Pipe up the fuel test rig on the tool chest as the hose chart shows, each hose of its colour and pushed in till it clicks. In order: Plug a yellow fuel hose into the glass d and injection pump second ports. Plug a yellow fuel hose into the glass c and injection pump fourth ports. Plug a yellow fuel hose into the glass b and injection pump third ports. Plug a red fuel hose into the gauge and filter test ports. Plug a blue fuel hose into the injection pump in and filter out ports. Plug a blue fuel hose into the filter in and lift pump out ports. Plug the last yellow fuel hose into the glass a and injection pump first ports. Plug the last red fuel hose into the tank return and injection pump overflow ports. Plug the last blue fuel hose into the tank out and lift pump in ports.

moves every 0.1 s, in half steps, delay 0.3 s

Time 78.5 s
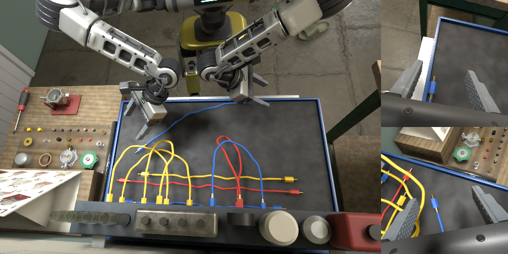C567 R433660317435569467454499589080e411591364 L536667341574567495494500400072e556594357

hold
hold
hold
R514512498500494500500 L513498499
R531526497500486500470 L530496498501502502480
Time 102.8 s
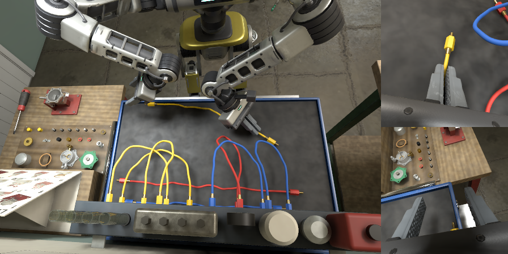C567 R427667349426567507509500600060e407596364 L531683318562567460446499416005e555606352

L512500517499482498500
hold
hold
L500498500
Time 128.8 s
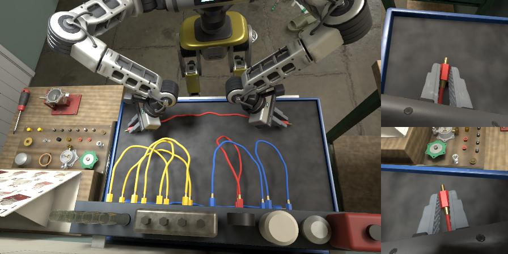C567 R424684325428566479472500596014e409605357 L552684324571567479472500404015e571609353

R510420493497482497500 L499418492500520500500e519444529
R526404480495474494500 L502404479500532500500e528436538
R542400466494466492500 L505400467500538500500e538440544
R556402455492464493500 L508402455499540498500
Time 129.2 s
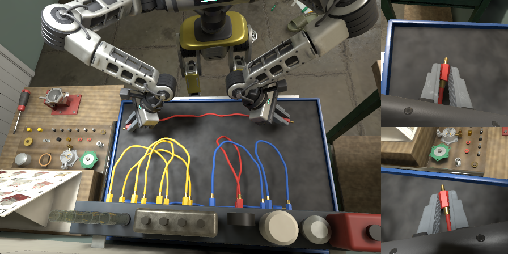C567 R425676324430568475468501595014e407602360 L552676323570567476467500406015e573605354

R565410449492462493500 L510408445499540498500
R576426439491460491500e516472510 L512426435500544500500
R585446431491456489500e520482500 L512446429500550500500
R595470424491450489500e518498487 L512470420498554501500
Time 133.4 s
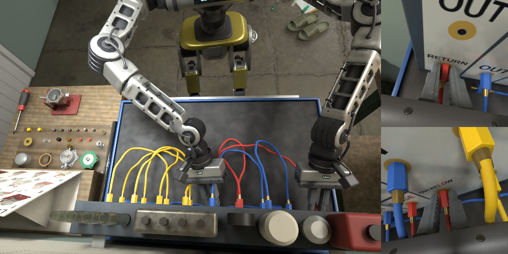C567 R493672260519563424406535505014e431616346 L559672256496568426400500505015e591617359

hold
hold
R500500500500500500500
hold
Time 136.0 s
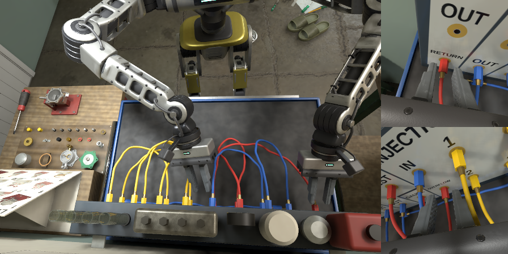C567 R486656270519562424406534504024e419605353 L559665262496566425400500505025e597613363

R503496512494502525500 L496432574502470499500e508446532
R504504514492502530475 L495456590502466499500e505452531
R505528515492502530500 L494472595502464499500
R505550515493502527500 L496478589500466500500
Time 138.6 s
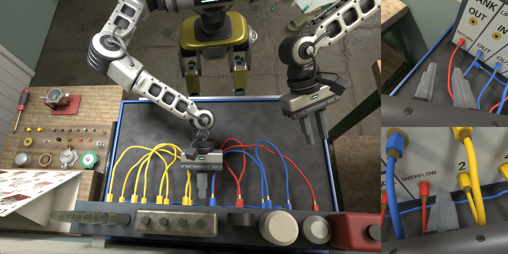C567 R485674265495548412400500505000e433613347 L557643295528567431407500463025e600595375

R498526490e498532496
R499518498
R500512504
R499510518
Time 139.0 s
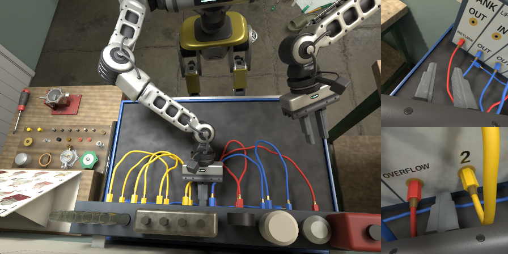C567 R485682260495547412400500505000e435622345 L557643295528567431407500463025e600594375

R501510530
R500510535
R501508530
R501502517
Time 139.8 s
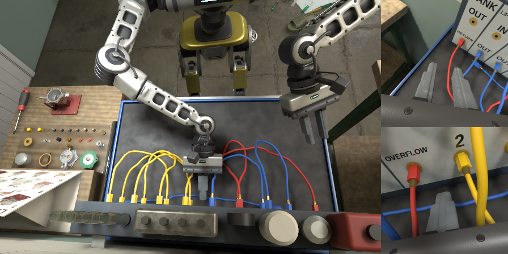C567 R485682266495547412400500505000e432623345 L557643295528567431407500463025e600595375

R499514494
R499512503502500499500
R499508513504500500500 L500500500500498500500
R500506535511500500500 L504502505500494500500
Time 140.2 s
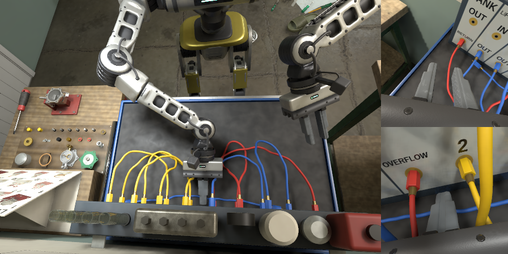C567 R485683263495547412400500505000e433623345 L557643295528567431407500463025e600595375

R502504558520500500500 L509504511500486500500
R507504583526500499500 L516508521500476500500
R506504600530500498500e476464511 L522510530500466500500
R505504608528500498500 L526510534500462500500
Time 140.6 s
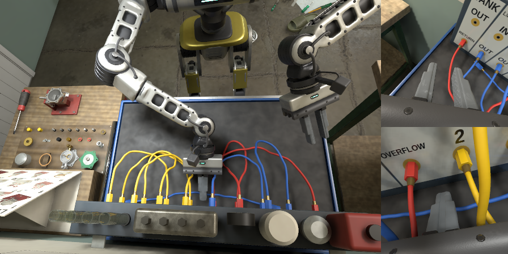C567 R485684267495552415400500505000e432623345 L558643296530567432408500460025e599594375

R505502609526500499500 L526510534500462500500e482488495
R506502611526500499500 L520510530500466500500
R506500611524502500500 L517506523500474500500
R506502611524502500500 L510504513500486500500
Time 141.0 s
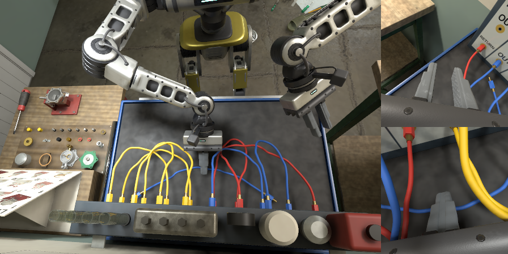C567 R487684288496568427400500505000e427616347 L563645302546567441421500439025e597593373

R505502609523500498500e496482506 L504502505
R505500609522500499500
R505500608520500500500
R505502588517500499500
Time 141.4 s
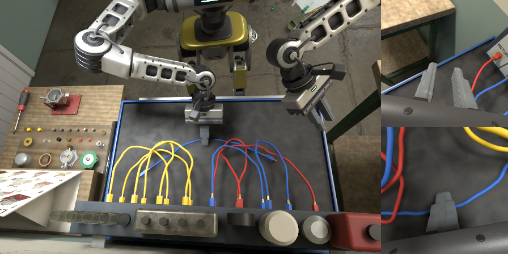C567 R488684312496579439400500505000e424612349 L566646306554567449432500427025e595592372

R504502562513500499500
R502500534 L500500500
hold
hold
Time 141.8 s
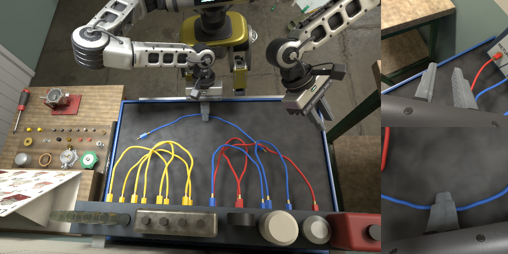C567 R489684332497587450400500505000e424610350 L566646306554567449432500427025e595592372

hold
hold
R498490496500502500500
R497480493501504502500 L498502501500498500500
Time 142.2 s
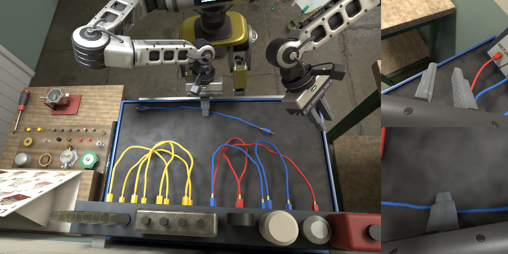C567 R489684335497587451400500505000e425610349 L566646306554567449432500427025e595592372

R486472493499514503500 L493508503500496500500
R472470497495526504500 L487514506500494500500
R456476505493540508500 L481518511500490500500
R442484513493548510500 L474522516500486500500
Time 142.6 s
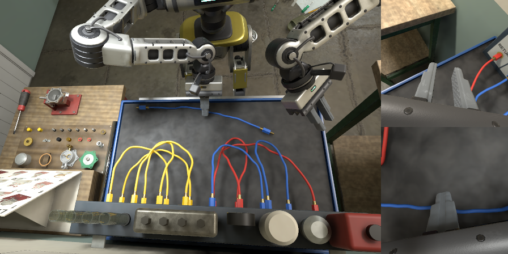C567 R488681334495587452400499508000e424608350 L566647306555567449432500426025e594592372

R433488517493552510500e505484506 L470526516500486500500
R431488518492554510500 L468526517500486500500
R431488518492554510500 L467528519502488499500
R429488519492554510500 L469526518502488499500
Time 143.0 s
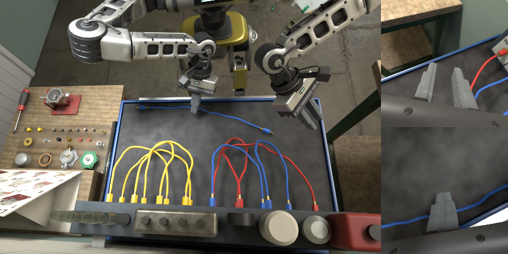C567 R478677336476584452407495537000e425605351 L561651309559567454438500421025e590592368

R429488519492554510500e497474512 L468526517500486500500
R430488520492554510540e498468516 L468526517500486500540
R432488520492554510540e489480514 L467526519500486500540
R432488520493554510540e485482516 L466526517501486502540
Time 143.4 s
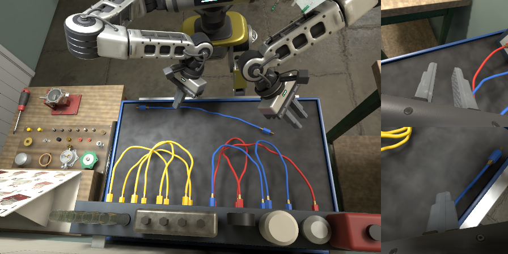C567 R463674340452579461430493571000e424603352 L554657313563567460446500416025e582594363

R432488520493552510540e487474519 L468526517500488500515
R435486521493552510500e480482518 L471526518500488500500
R442488517492552510500 L472526517500486500500
R449490514493550510500 L475524513500486500500e461506491
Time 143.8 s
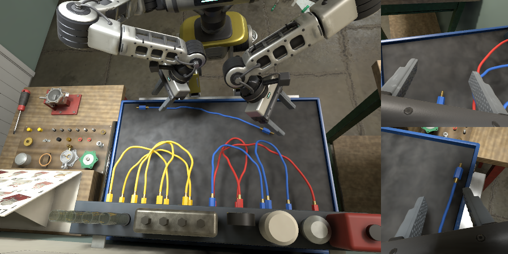C567 R448672344435573480464494593069e421597356 L547662317566567467455500410080e574597358

R466492511494538507500 L482520508500490500500e466494498
R481494506496524506500 L491512504e478492501
R493496503497512503500 L497506503500498500500e492496501
Le498498501
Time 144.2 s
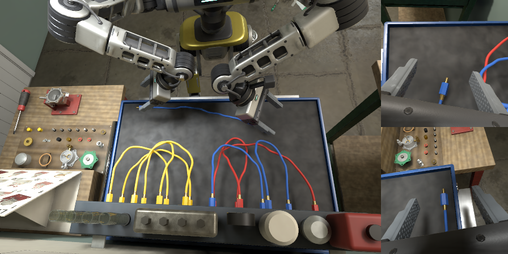C567 R436669347427568502501498600080e416595359 L541668320570567474464500407080e566600355

hold
hold
hold
hold
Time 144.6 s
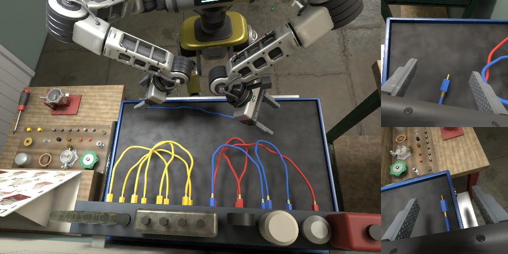C567 R435669348426567507509500600080e415595360 L540669320570567475466500406080e562599355

R496514495502498499460 L496510495501506502460
R493530490502496499460 L492524493501514502460
R490544487500496500460 L491538489500518500460
R491550489500496500500 L490546487500520500474
R495544494 L491546491500514500500
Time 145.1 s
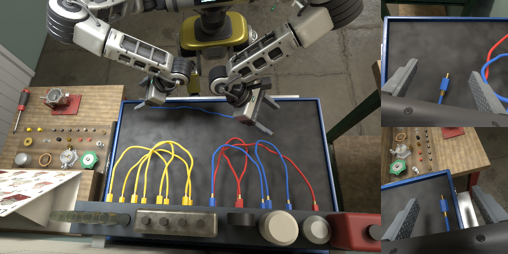C567 R434671348426567507508499600080e415596359 L540670320569567473463500407063e562599355

R498530496500498500460 L496540495
R500518496498498501476 L499532498
R500510491 L500524500
R500510491 L498516501
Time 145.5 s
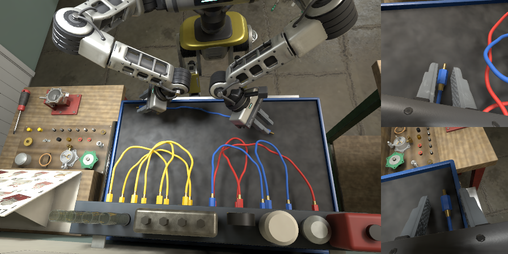C567 R433680345426567505506499600040e416602356 L538680318565567465453500412021e561604353

R500512496 L498508501
R499514498499500498500
R499514498
hold
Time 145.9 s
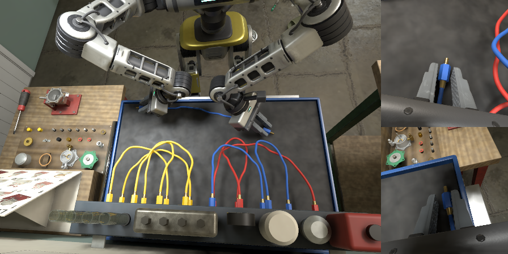C567 R433682344425566504505499600021e417604355 L538684318565567465453500412022e560607352

R500504500
hold
hold
R500504500502500499479 L500502500501500502479
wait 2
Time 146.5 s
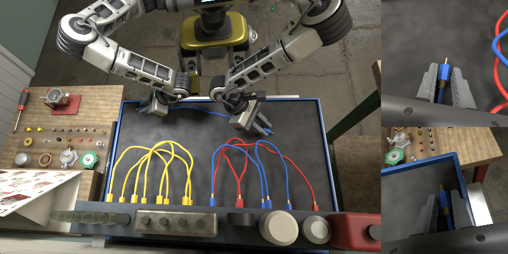C567 R432684344425566504506500600021e417605354 L538684318566567465453500412021e560607352

hold
hold
hold
R501492502e500488504 L500492500
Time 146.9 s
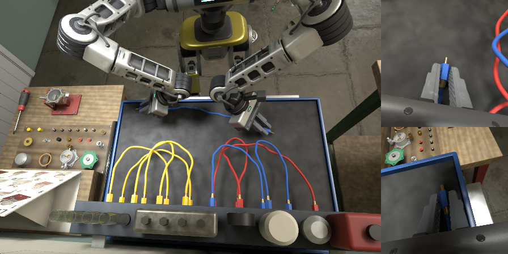C567 R433684344425566504506500600015e417605354 L538684318565567465453500412015e560607352

R501478502499498498500 L500476500500502500500
R504452498496492495500 L499450498499508503500e514462516
R510430493492482493500 L500430496496514506500e529448524
R528418483489472490500 L506418489495520509500e545444532
R546418471486468489500 L511418482493524510500
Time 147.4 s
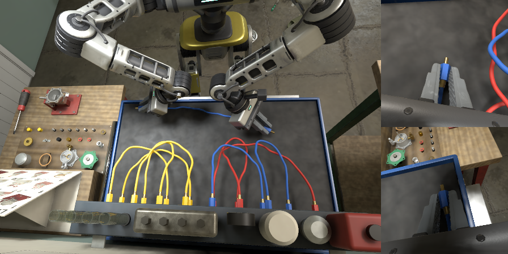C567 R433681344426567503504500600015e417603355 L538681318564568464452500412015e561606352

R564422458486466489500 L514422474493524510500
R576428450486468489500 L516428468494524511500
R583434445486470489500 L517434464494524511500
R586438443486470489500e536472506 L518438463493522510500
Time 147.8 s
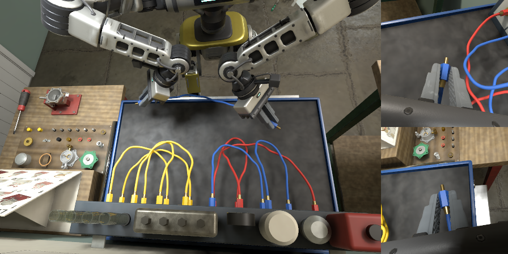C567 R440664339433572482484509598015e414593362 L539664315553570452439493421015e570595359

R590448442485468487500e538478502 L520448462493522510500
R596460439485466487500e537488494 L520458462493524510500
R600476435484464485500e540500486 L521476460492526512500
R604490433484462485500e540508482 L520488458492528512500
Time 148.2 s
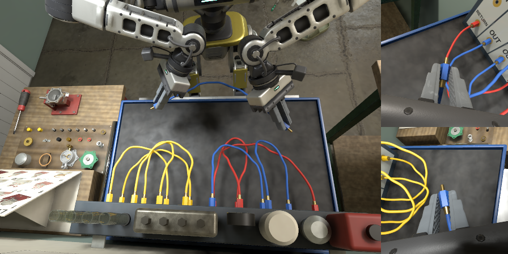C567 R458650328446575461463521591014e420586364 L543649307539571441427484433015e583590367

R606500433483462486500e540514477 L520498458494528511500
R606502433483462486500e539518476 L520500458494526511500
R606502433484462485500e536522477 L520502458492526512500
R606502433484462483500e534526478 L520502458492528512500
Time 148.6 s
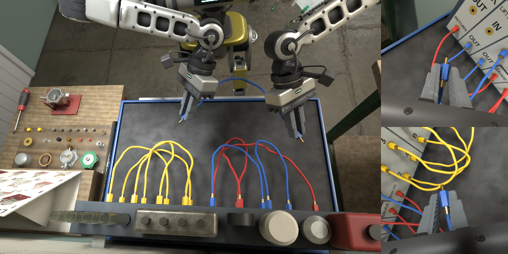C567 R480645314467574441444535575014e429585361 L547645298520570432417475450015e596593373

R606504433484462483500 L521500460492528512500
R606504433484462485500 L521500460492528512500
R606504433483462486500 L521502460492528512500
R604504433482464484500 L520504458492526512500
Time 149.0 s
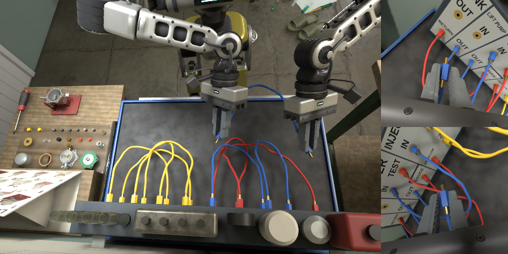C567 R503645299493568427431549552014e438590357 L552645289499568426411465469015e605600377

R603510436484464485500e541546479 L521508460494526511500
R598516436484464485500e545548482 L519512459494526511500
R584522434487470486500 L516520453493522510500
R564528432489476490500 L513526446494516507500
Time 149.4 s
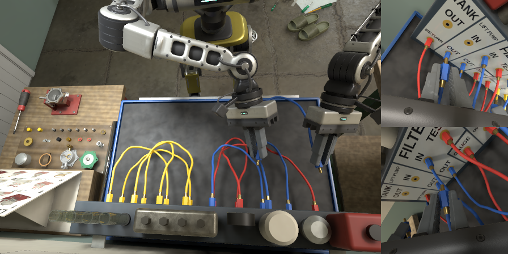C567 R525645285520558421426562526014e446598351 L557645280479563425411456489015e611607379

R536528433493486494500 L506526445495510504500
R513524441497494497500 L498520448e473518464
R500514461499498498500 L498510461500502500500e474506472
R496508477 L499504478
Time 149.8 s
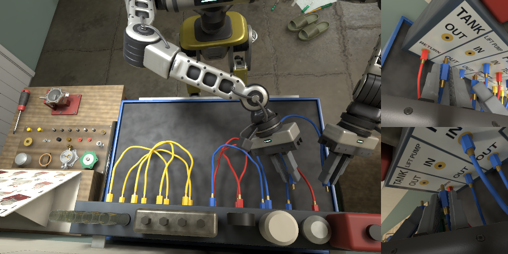C567 R542650271540549423427569505014e456610348 L560650270464558427413450503015e611614376

R498504490 L500502491
R501502497 L499500498
hold
hold
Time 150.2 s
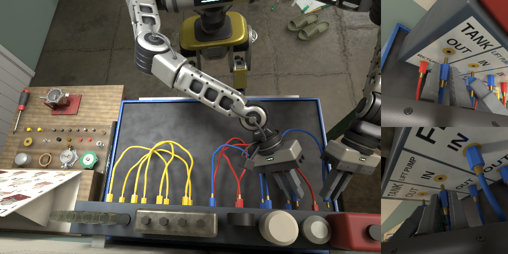C567 R542652263542548423428569504014e461616347 L560652262462558427414450505015e606617370

hold
hold
hold
R500502500
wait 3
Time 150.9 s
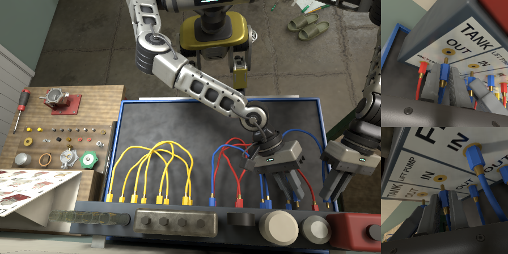C567 R543653263542548423428569504014e461616347 L560652262462558427414450505015e606617370

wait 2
R499496492 L499500492
R499494483498500501500 L497500484
R499496478 L496500477
R499500478 L498500477
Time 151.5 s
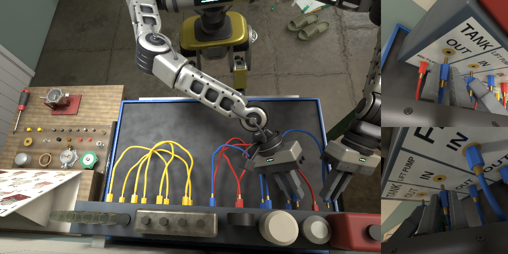C567 R543653263542548423428569504014e461617347 L560652262462558427414450505015e606617370

R500500485499500498500 L499498483
hold
hold
hold
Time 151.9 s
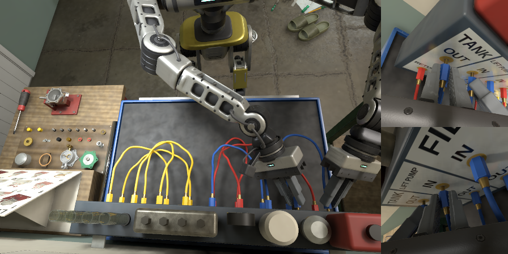C567 R542652260542548423428569504014e464619347 L559652259462558428414450505015e603619367

hold
R501500487 L499502487
R499500478 L500502480
R499500474 L499502474
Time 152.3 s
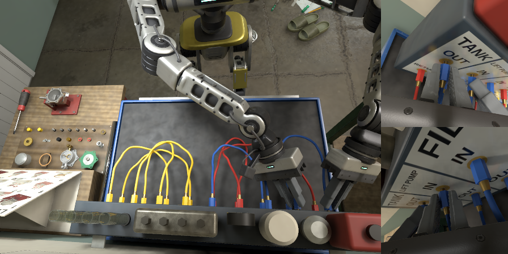C567 R542652259542547423428570503014e464619347 L559652258462558428414450505015e603619366

R498502472 L498502472496498502500
R498502472 L499502474
R498502481
R500500489 L500502489
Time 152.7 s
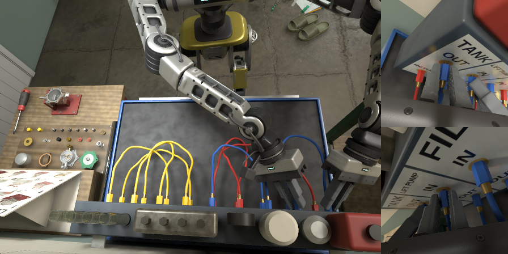C567 R542652258542548423428569504014e466621348 L559652257462559429414450505015e601620365

R499500498 L501502497
R500500500 L500502500
hold
R499500498
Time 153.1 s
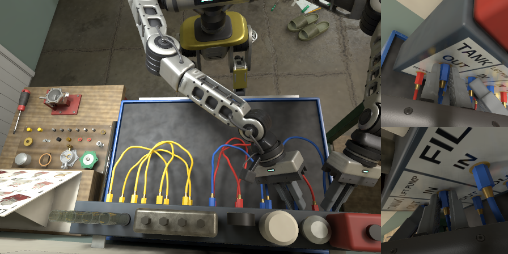C567 R542652257542548423428569504014e466621348 L559652256462558428414450505015e601620364

hold
R499500498500500500510 L501500497499500498510
hold
L499500498500500500500
hold
